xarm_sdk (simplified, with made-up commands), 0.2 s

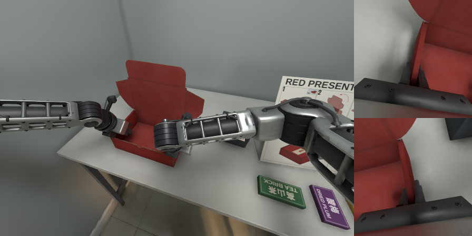R 431 9 23, 47 -14 -87, -29 -96 0, 10. L 499 237 25, 48 -14 -87, -28 -96 0, 13. Base. Head 3 43. Camera 120 3 467, 73 4 -69, 5 -100 0
right.set_servo_cartesian([430.8, 8.8, 23.4, -179.9, -29.7, -17.1])
right.set_gripper_position(74)
left.set_servo_cartesian([499.0, 237.0, 25.1, -179.8, -29.6, -16.3])
left.set_gripper_position(100)
base.move(0.0, 0.0, 0.0)
head.move(2.8, 43.4)

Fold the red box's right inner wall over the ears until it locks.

right.set_servo_cartesian([432.0, 8.6, 4.8, -180.1, -30.1, -16.9])
right.set_gripper_position(59)
left.set_servo_cartesian([500.5, 236.8, 23.9, -179.9, -29.6, -16.3])
left.set_gripper_position(96)
